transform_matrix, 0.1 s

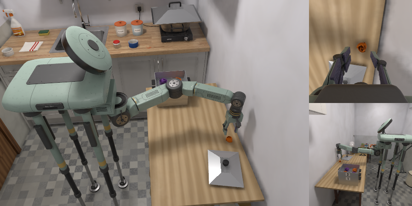R 887 -24 214, -1 -1 -100, 100 1 -1, 56. Base. Camera 428 -971 1311, 1 75 -66, 100 -5 -4
matrix: -0.009 1.000 -0.008 0.887 1.000 0.009 -0.006 -0.024 -0.006 -0.008 -1.000 0.214; gripper: 0.056
base: 0.000 0.000 0.000

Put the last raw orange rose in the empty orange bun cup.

matrix: -0.009 1.000 -0.001 0.888 1.000 0.009 -0.008 -0.026 -0.008 -0.001 -1.000 0.206
